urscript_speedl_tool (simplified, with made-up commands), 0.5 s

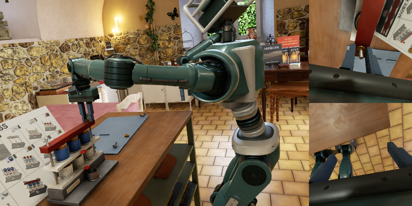R 144 359 1476, 0 100 0, 44 0 90, 110. L -302 271 960, -2 100 1, -95 -2 33, 22. Base. Camera 1341, -3 25 97, 99 13 0

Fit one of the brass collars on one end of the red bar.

right: speedl(in_tool([0.000, 0.000, 0.000, 0.00, 0.00, 0.00]), a=5)
right: rq_move(0)
left: speedl(in_tool([0.000, 0.001, -0.022, 0.01, -0.01, 0.00]), a=5)
left: rq_move(171)
set_base([0.000, 0.000, 0.000])
